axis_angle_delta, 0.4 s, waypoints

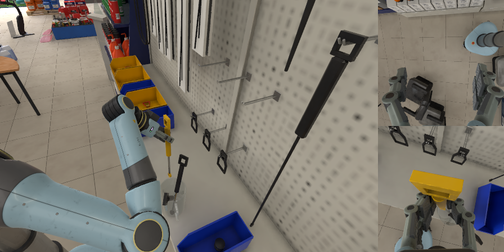R 410 -452 348, 49 -38 -78, -45 -88 15, 20. L 228 335 521, 30 -2 -95, -72 -66 -21, 104. Camera -49 -690 854, 71 25 -66, 35 -94 2

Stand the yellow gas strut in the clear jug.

right position: -2.0 -0.4 -0.4; rotation: -0.37 0.86 -0.35 4.2; gripper: 1.2
left position: 0.0 0.0 0.0
